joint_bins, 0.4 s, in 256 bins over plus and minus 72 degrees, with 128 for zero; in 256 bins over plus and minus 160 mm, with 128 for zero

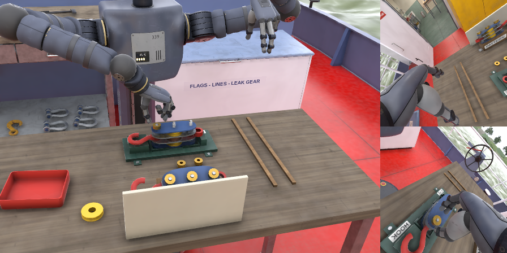R joints 122 39 -123 115 -42 41 130, 411 -57 117, 0 0 -100, -14 99 0, 36, tips 15 21 125, 24 72 125, 7 72 126, -10 40 66, -22 39 59. L joints 123 68 -74 122 95 -101 55, 406 274 331, 0 0 -100, -100 0 0, 96, tips 15 12 123, 23 -106 124, 6 -106 125, -10 -40 66, -21 -39 60. Torso joints 639. Base. Camera 1387 -341 734, -78 32 -54, 35 93 4

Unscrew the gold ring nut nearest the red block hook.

125 127 126 128 126 125 127 97 128 128 128 128 128 128 128 128 128 128 128 128 128 128 128 128 128 128 128 128 128 128 255 128 128 128 128 128 128 128 128 128 128 128 128 128 128 128 128 128 128 128
